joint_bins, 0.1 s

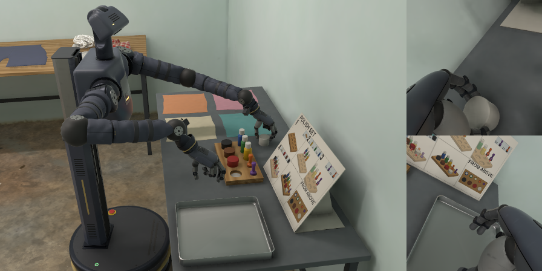R joints 16 100 -23 116 75 -48 37, 471 -450 196, 0 0 -100, 100 -9 0, 62, tips 15 8 124, 24 85 126, 6 85 126, -10 40 66, -22 39 59. L joints 68 12 -72 46 50 -50 26, 746 88 40, 0 0 -100, -98 21 0, 44, tips 15 -16 124, 24 -75 126, 6 -75 125, -10 -41 58, -21 -40 53. Torso joints 668. Base. Camera 473 -1658 1070, -1 86 -50, 100 1 -1

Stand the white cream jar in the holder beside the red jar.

128 128 128 128 128 128 128 165 128 128 128 128 128 128 128 128 128 128 128 128 128 128 128 130 130 129 133 128 124 129 79 128 128 128 128 128 128 128 128 128 128 128 128 128 128 128 128 128 128 128
